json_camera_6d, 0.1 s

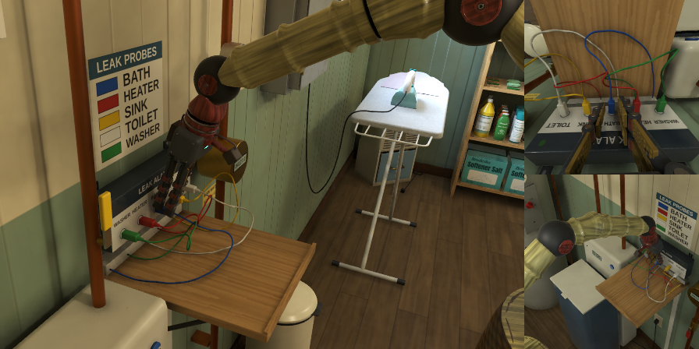R -183 51 970, -39 77 51, -36 38 -85, 26. Camera 589, 7 -90 -43
{"arm": {"position": [-0.183, 0.051, 0.970], "rotation": [0.848, 0.514, -0.127, -0.358, 0.381, -0.852], "gripper": 0.026}}

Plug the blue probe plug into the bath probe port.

{"arm": {"position": [-0.165, 0.025, 0.951], "rotation": [0.845, 0.520, -0.124, -0.358, 0.379, -0.853], "gripper": 0.066}}
